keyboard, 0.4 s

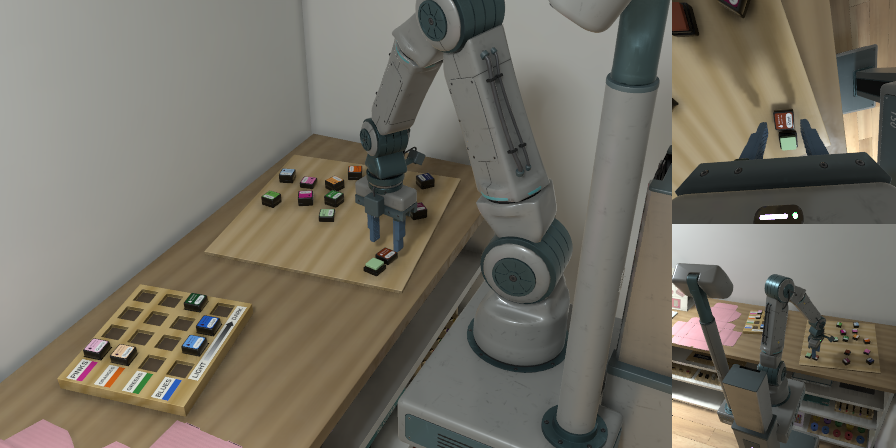R 56 824 1226, 0 100 1, 76 0 -65, 46. Base. Camera 877, -3 54 84, 100 5 0

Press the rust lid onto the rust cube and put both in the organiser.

> d1 f9
